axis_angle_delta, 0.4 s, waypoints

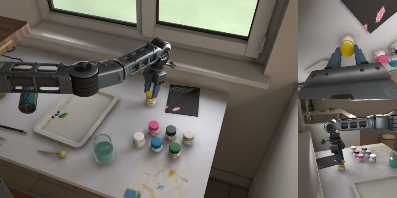R 740 -513 69, -18 10 -98, -48 -88 0, 41. Camera -164 -840 932, 68 25 -68, 35 -94 0

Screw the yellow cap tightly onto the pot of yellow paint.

position: 0.2 -0.2 -0.6; rotation: 0.11 0.09 -0.99 8.3; gripper: 3.1
